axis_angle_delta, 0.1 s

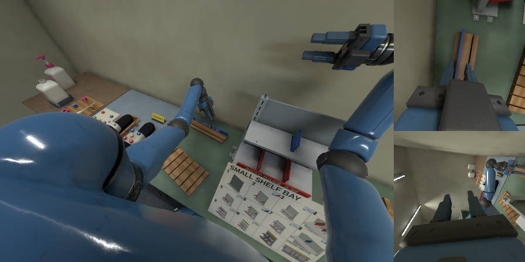R 634 -54 596, -4 99 -10, 28 -9 -95, 40. L 676 242 127, -5 -51 -86, -100 10 0, 28. Base. Camera 97 36 746, 54 29 -79, 48 -88 0

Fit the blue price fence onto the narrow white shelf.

right position: 0.0 0.0 0.0
left position: -0.1 -0.6 -1.6; rotation: -0.29 -0.96 0.00 1.0
base: 0.0 0.0 0.0
